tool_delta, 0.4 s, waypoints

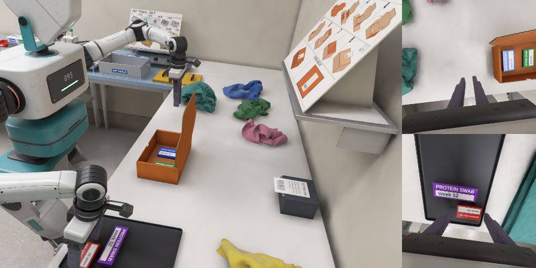R -256 665 443, -21 98 3, -15 -1 -99, 92. L -66 538 1121, 1 100 1, -16 1 -99, 22. Base. Camera 695, 4 53 85, 100 -8 0

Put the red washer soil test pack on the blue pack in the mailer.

R501500502500500500493 L500500500 B500500500
